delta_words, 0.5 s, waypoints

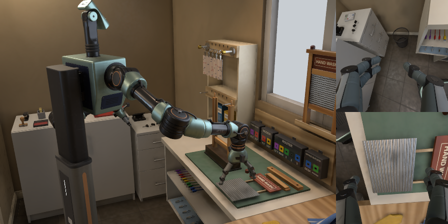R 286 729 1291, 2 100 1, 95 -2 31, 126, tips 0 -80 142, 12 79 144, -12 79 144. L -289 690 2009, 35 79 50, 47 31 -82, 49, tips 0 33 145, 12 -33 146, -12 -33 146. Base. Camera 803, -1 30 95, 100 3 0

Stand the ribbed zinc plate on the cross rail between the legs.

R left 2 down 52 tipaway 0t500500500i500500500m500500500 L right 0 tipaway 0t500500500i500500500m500500500
